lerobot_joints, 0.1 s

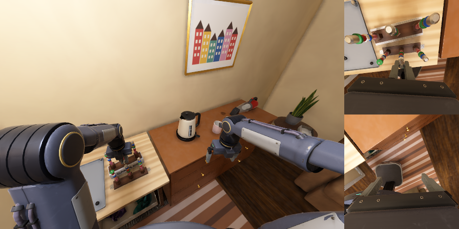R joints 7 4 11 112 -23 67 14, 365 -254 1063, 0 0 -100, 0 -100 0, 110. L joints -40 29 -51 107 2 52 4, 427 237 987, -1 0 -100, 20 -98 0, 15. Torso joints 533. Base. Camera 60 -6 1568, 80 -4 -60, -5 -100 0
{"right_j1.pos": 7.2, "right_j2.pos": 3.7, "right_j3.pos": 11.4, "right_j4.pos": 112.1, "right_j5.pos": -22.9, "right_j6.pos": 67.3, "right_j7.pos": 13.8, "right_grip.pos": 100, "left_j1.pos": -40.1, "left_j2.pos": 28.9, "left_j3.pos": -50.7, "left_j4.pos": 106.8, "left_j5.pos": 2.4, "left_j6.pos": 52.0, "left_j7.pos": 3.6, "left_grip.pos": 13, "t1.pos": 532.9, "forward.pos": 0.0, "left.pos": 0.0, "turn_left.pos": 0.0}

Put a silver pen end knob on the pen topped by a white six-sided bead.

{"right_j1.pos": 7.2, "right_j2.pos": 3.6, "right_j3.pos": 11.4, "right_j4.pos": 112.1, "right_j5.pos": -22.9, "right_j6.pos": 67.3, "right_j7.pos": 13.8, "right_grip.pos": 100, "left_j1.pos": -40.0, "left_j2.pos": 28.5, "left_j3.pos": -50.5, "left_j4.pos": 107.3, "left_j5.pos": 2.6, "left_j6.pos": 51.3, "left_j7.pos": 3.2, "left_grip.pos": 0, "t1.pos": 533.0, "forward.pos": 0.1, "left.pos": -0.1, "turn_left.pos": 0.0}
